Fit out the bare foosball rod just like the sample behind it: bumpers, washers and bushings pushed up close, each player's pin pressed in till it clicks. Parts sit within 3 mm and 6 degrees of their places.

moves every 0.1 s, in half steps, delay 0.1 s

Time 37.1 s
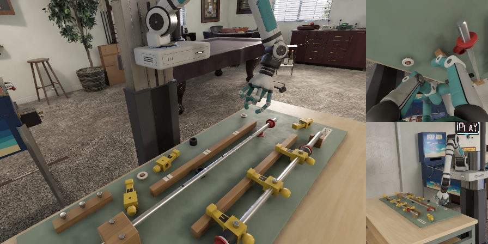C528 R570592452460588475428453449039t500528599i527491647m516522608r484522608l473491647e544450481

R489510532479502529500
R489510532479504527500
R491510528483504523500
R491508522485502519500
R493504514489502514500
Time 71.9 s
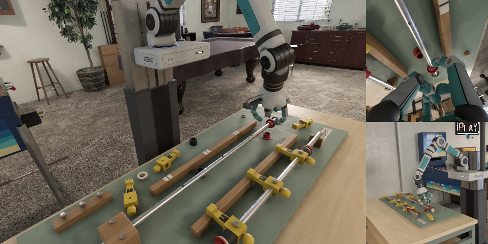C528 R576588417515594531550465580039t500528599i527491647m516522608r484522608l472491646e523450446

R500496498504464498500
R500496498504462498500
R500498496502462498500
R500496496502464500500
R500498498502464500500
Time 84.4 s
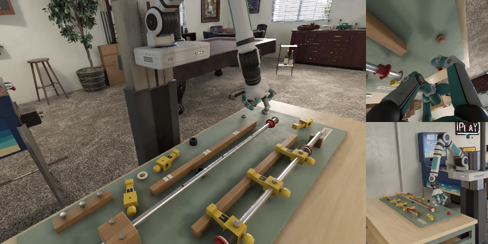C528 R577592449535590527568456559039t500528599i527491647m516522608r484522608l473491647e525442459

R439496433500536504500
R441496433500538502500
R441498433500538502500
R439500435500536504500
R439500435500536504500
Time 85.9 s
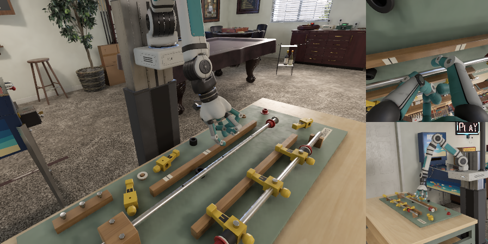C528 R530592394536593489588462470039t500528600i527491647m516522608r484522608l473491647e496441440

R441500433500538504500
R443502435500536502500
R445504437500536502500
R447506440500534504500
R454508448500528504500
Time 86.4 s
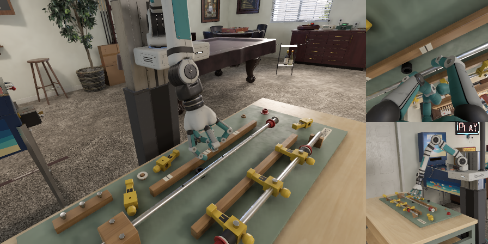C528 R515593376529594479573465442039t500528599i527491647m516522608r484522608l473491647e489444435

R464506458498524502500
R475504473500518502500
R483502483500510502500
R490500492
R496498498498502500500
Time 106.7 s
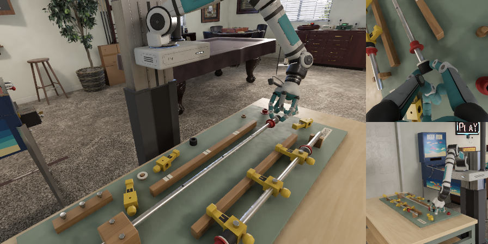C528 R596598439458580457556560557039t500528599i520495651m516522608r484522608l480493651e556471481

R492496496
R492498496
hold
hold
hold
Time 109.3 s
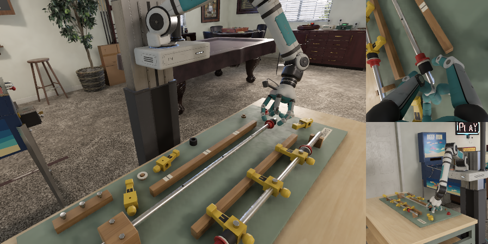C528 R588598432458580457556560557039t500528600i529491649m516522608r484522608l471490649e553468477

Rl501501498
Ri499500499
hold
R498492500
R498486500
R498476500
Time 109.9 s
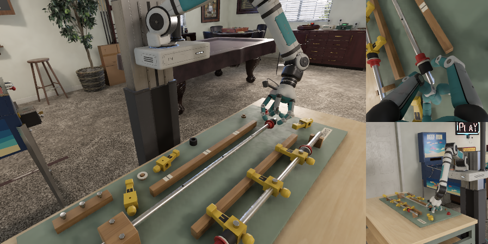C528 R588598432458580457556560557039t500528600i527491647m516522608r484522608l473491647e553467477

R496468500
R498452500
R498442500
R498440502
R496446502
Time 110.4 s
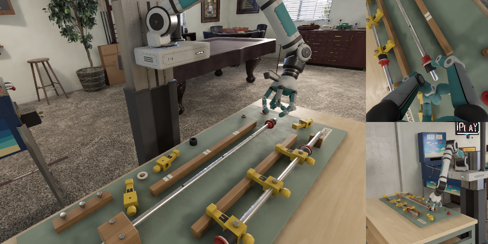C528 R588588432458580457556560557039t500528599i527491647m516522608r484522608l473491647e550460478

R496458500
R498470500
R498484500
R498494500
hold
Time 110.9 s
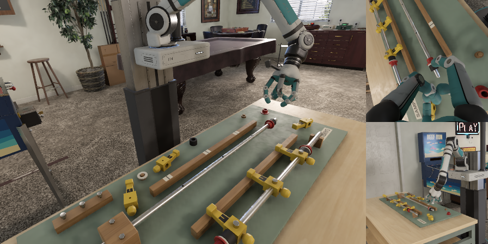C528 R588578432458580457556560557039t500528600i527491647m516522608r484522608l473491647e547454479

hold
Rt500499501i501500500m500500501r500500501
Rt500490517i513496504m502503511r498503511l488496504
Rt500460543i542486504m512516531r488516531l461487505
Rt500414550i564479495m527537538r473537537l440480497
Rt500400529i569478481m533545526r468545525l434478484
Rt500425506i542486483m524533509r477532509l455485483
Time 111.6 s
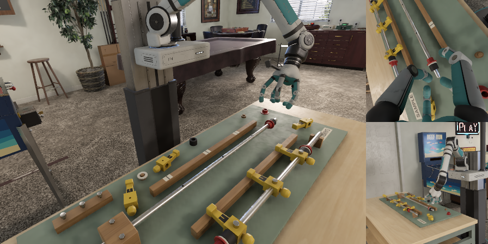C528 R588578432458580457556560557052t500490643i563479652m527537638r473537639l439480652e547454479

Rt500459493i519494489m511516499r489515500
Ri512496490m505507498r495507498l489497492
Ri509497493r497504499l493498494
Rl494498495
Rt500496498m499499499r501499499l496499496
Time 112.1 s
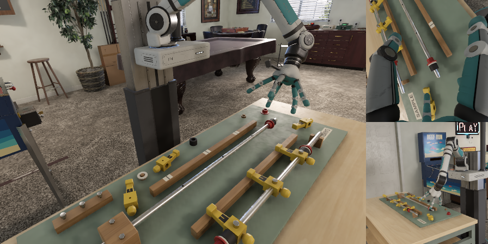C528 R588578432458580457556560557158t500410647i610464631m552572647r448571647l391465633e547454479

Rt500497499m494492503r506492503l497499497
Rt500498499m491488504r509488504
Rm491487504r509487504
Rm491487503r509487503
Rm491487502r509487502
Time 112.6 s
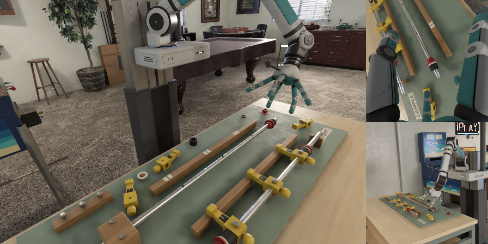C528 R588578432458580457556560557147t500407645i613463629m545562650r455562650l388464630e547454479

Rm491487501r509487501
Rm491489500r508489500
Rm493491500r507491500
Rm495493499r505493499
Rt500499500m496495499r504495499
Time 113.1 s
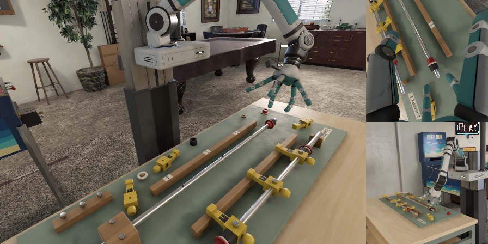C528 R588578432458580457556560557119t500407645i613463629m532544652r468544652l388464630e547454479

Rm497496498r503496498
Rt500498499m497496498r503496498
Rt500498499m498496498r503496498
R502500500502500498500t500498499m498496498r503496498
R508502500504502496500t500498500m498496498r503496498
R518506501506506492500m498497498r502497498
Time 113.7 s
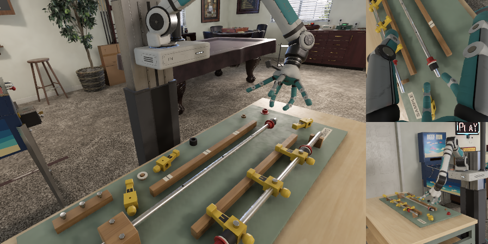C528 R588579432458580458556559557106t500404644i613463629m526535648r474535648l388464630e547454479

R526512501509508486500t500499500
R538516502513510481500
R546520502517510477500
R552522500517512475500
R554524500519514475500
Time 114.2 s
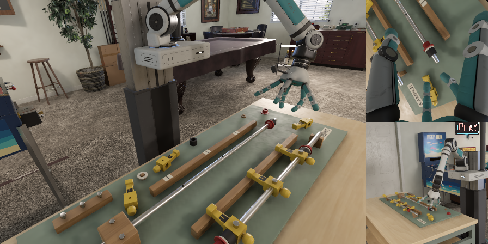C528 R599583433468590470569544558103t500403644i613463629m524533647r476533647l388464630e548457476

R554524502519514473500
R554524502519514473500
R554522502519514473500
R552522502519514475500
R544520500517512479500
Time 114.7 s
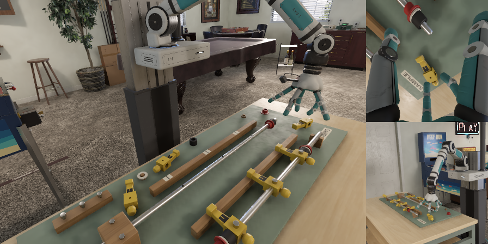C528 R615591434487599490583516553103t500403644i613463629m524533647r476533647l388464630e549463470

R536516502513508481500
R526510501509506484500
R514506501506504490500
R506502500504502494500
hold
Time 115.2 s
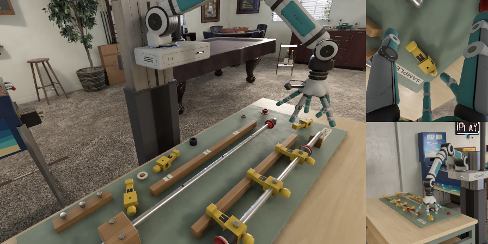C528 R623594434499600500588501548103t500403644i613463629m524533647r476533647l388464630e550468467

hold
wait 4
R496504500
R496510500
R498520502
R498524502
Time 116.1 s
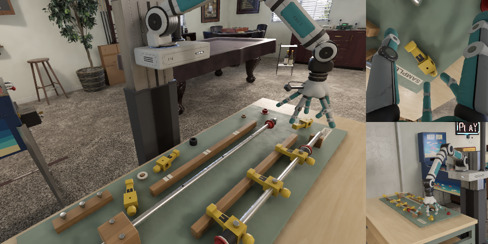C528 R623596434500600500588500548103t500403644i613463629m524533647r476533647l388464630e550469467

R496526502
R496522500
R498516500
R498510500
hold
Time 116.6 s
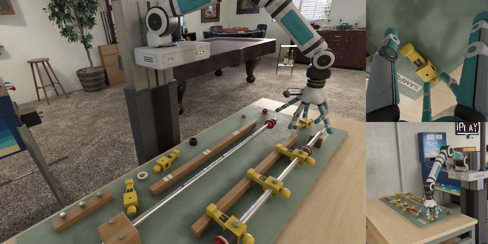C528 R623602434500600500588500548103t500403644i613463629m524533647r476533647l388464630e552473466

hold
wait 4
R496496500
hold
hold
hold
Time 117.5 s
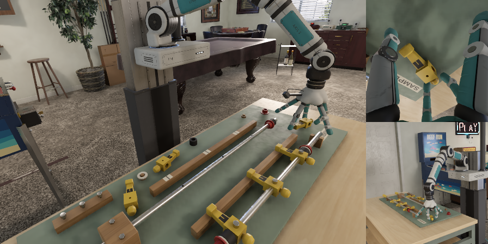C528 R623603434500600500588500548103t500403644i613463629m524533647r476533647l388464630e552473466

Rt500505501m496495502r504495502
hold
Rt500507501
Rt500510501m496495501r504495501
Rt500509501m496495501r504495501
Rm496495501r504495501
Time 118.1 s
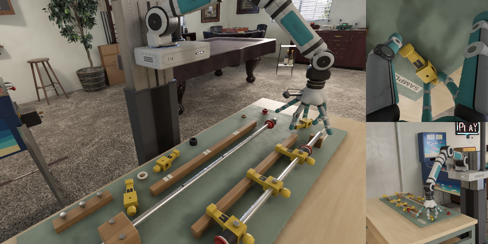C528 R623603434500600500588500548086t500414646i613463629m520527649r480527649l388464630e552473466

Rm495493499r505493499
Rm494492498r506492498
Rt500499500m494492498r506492498
Rt500497500m492493498r507493498
Rt500496500m491494497
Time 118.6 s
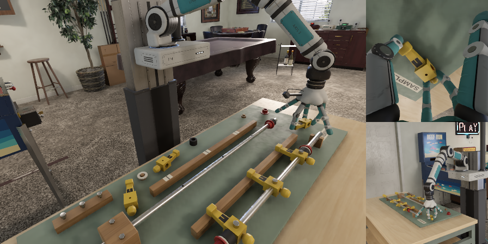C528 R623603434500600500588500548076t500414646i613463629m517520650r483520650l388464630e552473466

Rr506496498
Rt500501501m492497498r506498498
Rt500504501m493498498r507499498
hold
hold
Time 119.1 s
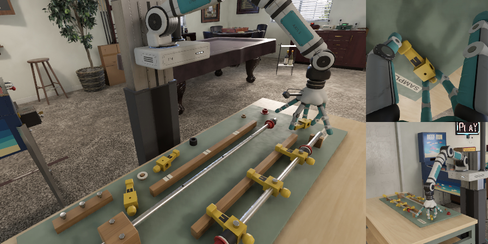C528 R623603434500600500588500548075t500411646i613463629m516518650r483518650l388464630e552473466

R498496500t500506501
R498494500t500508501
R498486500t500509501
R498480500500502500500m493496497r507497497
R496472502t500505502m493495497r507496497
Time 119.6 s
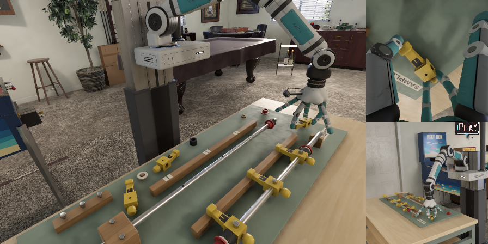C528 R623601434500600500588500548075t500416646i613463629m516520650r483520650l388464630e552473466

R494466502500504500500t500502502r507495497
R492462502500510500500
R488464503500516502500
R482470503500522502500
R478476505500528502500
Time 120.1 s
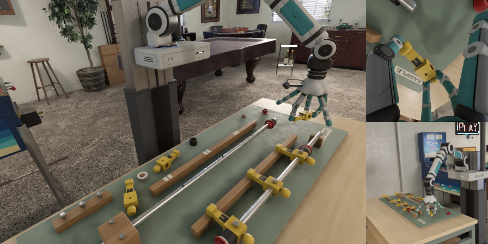C528 R621593435499600500592500539075t500415646i613463629m516520650r483520650l388464630e549466467

R476480505502532502500
R476484507502536502500
R474488507500538502500
R474492507500538502500
R474494507500538502500
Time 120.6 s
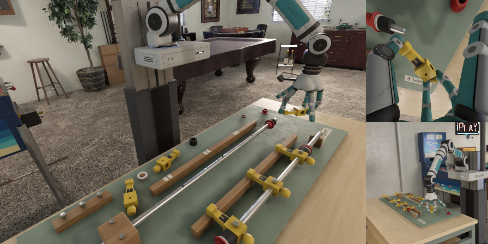C528 R615589436498600501600502508075t500414646i613463629m516520650r483520650l388464630e546460468

R472500507500538502500
R472502507500538502500
R474504507502538502500
R474504507502538502500
R472504507500538502500
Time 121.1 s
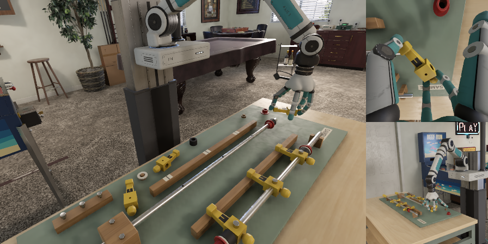C528 R609590438497600502596504472075t500414646i613463629m516520650r483520650l388464630e544457468

R472504507500538502500
R474504505500538502500
R474508505500536502500
R472512505500536502500
R474514503500532500500
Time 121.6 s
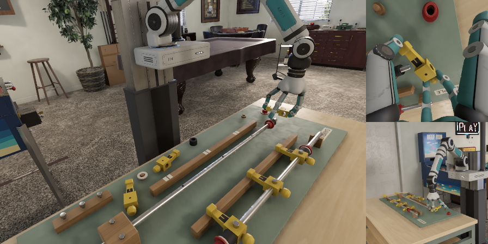C528 R602592440496600503581505441075t500414646i613463629m516520650r483520650l388464630e542454468

R476516501500526500500
R482516501500518500500
R484516499502512500500
R488512497502508500500
R492506496
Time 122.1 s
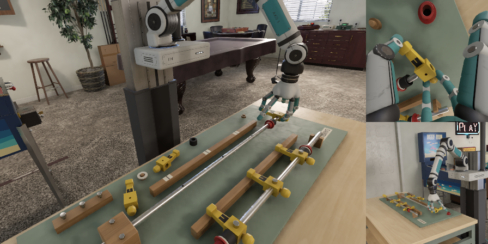C528 R597597440496600505568506427075t500414646i613463629m516520650r483520650l388464630e542455466

R496502498
hold
hold
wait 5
R496496498
R494496496
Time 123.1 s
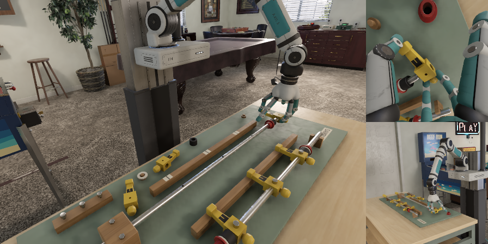C528 R597598439496600505567506426075t500414646i613463629m516520650r483520650l388464630e542456466

R492496492500500498500
R490498492
R490498494
R490498496
R490498494
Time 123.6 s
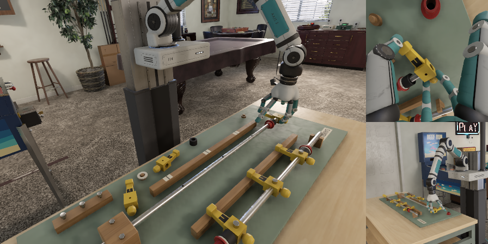C528 R596598438497600505567506426075t500414646i613463629m516520650r483520650l388464630e541455465

R488498493
R488498493
R490498494
R492498496
R494498498
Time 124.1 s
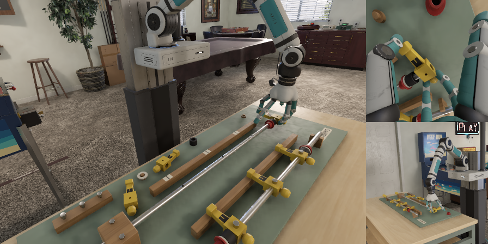C528 R594598436497600505567506426075t500414646i613463629m516520650r483520650l388464630e540455464

hold
hold
R498496500
hold
hold
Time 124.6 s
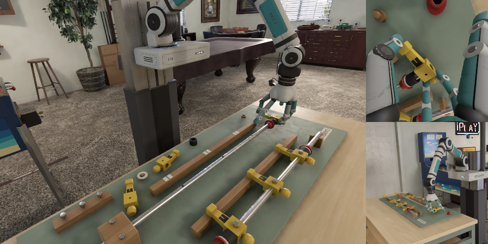C528 R593598436497600505567506426075t500414646i613463629m516520650r483520650l388464630e540454463

R488498491
R477498481
R461498468
R448498456
R435498443
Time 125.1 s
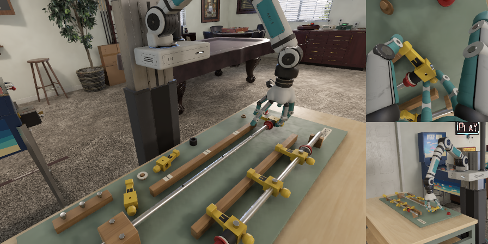C528 R588598431497600505567506426075t500414646i613463629m516520650r483520650l388464630e538454461

R425496435
R421498432
R421498432
R421498432
R423498432498502500500
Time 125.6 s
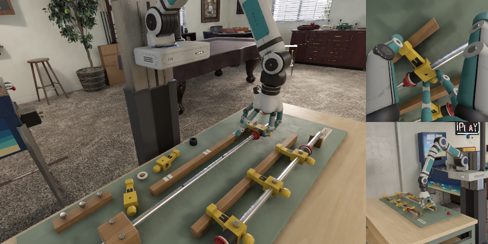C528 R568598413497600505567506426075t500414646i613463629m516520650r483520650l388464630e529451451

R423498432
R421498432
R421498430500500500500
R421498432
R421498432
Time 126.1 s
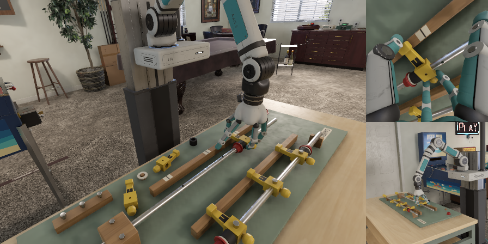C528 R548598394498600505567505426075t500414646i613463629m516520650r483520650l388464630e517451441

R423498432
R423498432
R421498432
R421498432
R423498432
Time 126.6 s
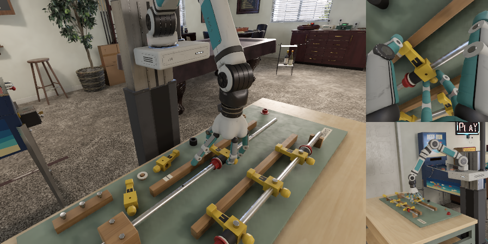C528 R528597376498600505567505426075t500414646i613463629m516520650r483520650l388464630e505454432

R423498432
R423498432t500502500
R423498434
R425498435t500501500
R433498441
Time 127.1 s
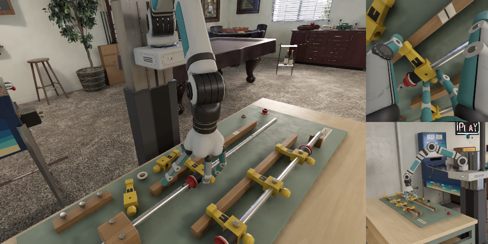C528 R507598357498600505567505426075t500414646i613463629m516519650r484519650l388464630e494461424

R442498451
R458498466t500501501
R473498479
R486496491
hold
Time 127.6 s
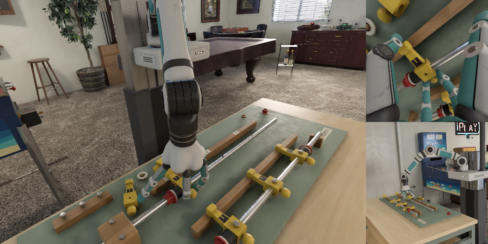C528 R496598347498600505567505426075t500413646i613463629m516519650r483519650l388464630e486467420

hold
R500498502
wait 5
R502498504
hold
hold
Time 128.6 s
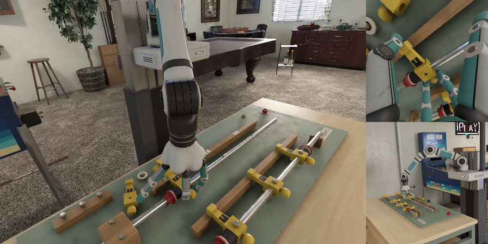C528 R496598347498600505567505426075t500413646i613463629m516519650r483519650l388464630e486467419

hold
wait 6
R498498502500500498500
hold
R496498500498500498500
R496498500496500498500
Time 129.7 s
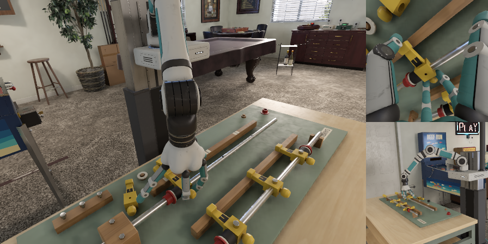C528 R496598347499600505567505426075t500413646i613463629m516519650r483519650l388464630e486467419

R496498500
R496498500498500498500
hold
hold
hold
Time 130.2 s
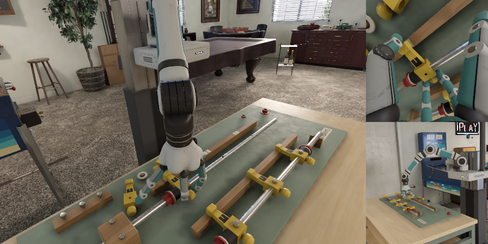C528 R495598346500600503567502426075t500413646i613463629m516519650r483519649l388464630e485467420

hold
Rt500501502m503505499r497505499
Rt500506504r497506499
Rt500509505m503506499
Rt500506503m503506499r497506499
Rt500499501m506508501r494508501
Rt500491497r495506501
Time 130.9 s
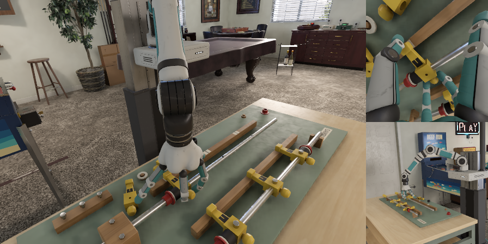C528 R494598346500600503567502426082t500415649i613463629m519525649r480525648l388464630e485467420

Rt500484493m503503502
Rt500478488r499500501
Rt500490494m500501499r500501499
Rt500503501m501503498r500502498
Rt500510505m502504498r500503498
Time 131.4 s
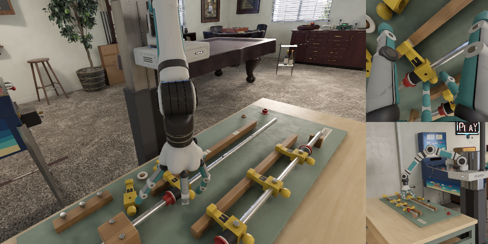C528 R495598346500600503567502426106t500394639i613463629m524530650r476530649l388464630e485467420

Rm501502498
R500496502t500503501m500501498r500501499
R500492502
R500486502
R500478504500502500500r500501500
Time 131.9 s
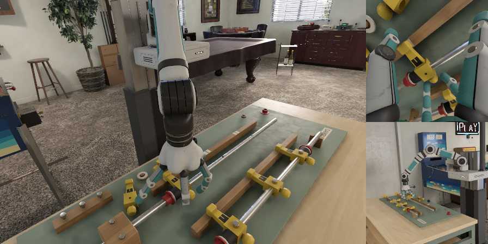C528 R495597346500600503567502426102t500404644i613463629m524533647r476532647l388464630e485466420

R500470506500504500500
R496464510500508500500
R493462512500512500500
R491468518500520500500
R489476524500526500500
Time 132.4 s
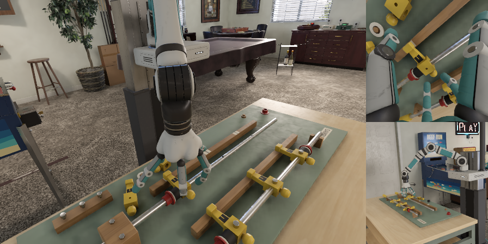C528 R494590347500600503563502422103t500404644i613463629m524533647r476533647l388464630e484461423

R485484529500532500500
R485490531500534500500
R485494531500536500500
R484496533500538502500
R482498533500538502500
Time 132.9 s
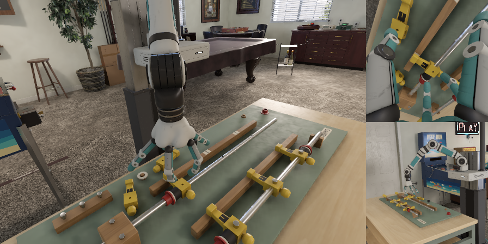C528 R491586354501600502537502407103t500404644i613463629m524533647r476533647l388464630e482453427

R482500533500536500500
R483498531498536500500
R485500531498538502500
R485502531500538502500
R484502533500536500500
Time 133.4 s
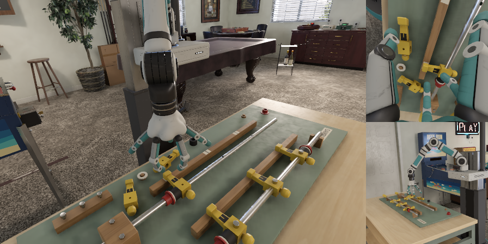C528 R486587362501600501503501400103t500404644i613463629m524533647r476533647l388464630e480448430

R484502533500536500500
R482502533500536500500
R483506531500536500500
R483508531500538502500
R485512531498536502500
